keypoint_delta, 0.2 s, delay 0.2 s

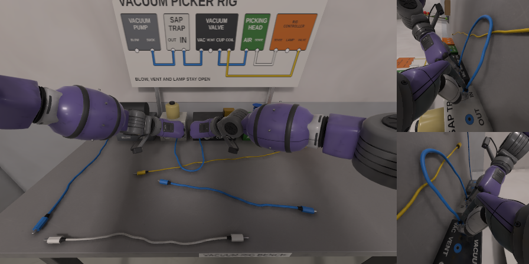R 4 329 516, -3 64 76, -100 -3 -1, 1, tips 15 35 124, 17 58 124, 6 45 63, -11 43 56. L -89 328 517, 1 64 77, -100 3 -1, 1, tips 15 -35 124, 19 -58 125, 7 -45 62, -10 -43 56. Base. Head 0 31. Camera 377, 0 51 86, 100 0 0

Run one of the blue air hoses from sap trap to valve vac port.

R500500506496499499505499499t502528487i504474487m500499501r500500500 L500500506504499501495500501t503470486i502527486m500500500r500501501 B500500500
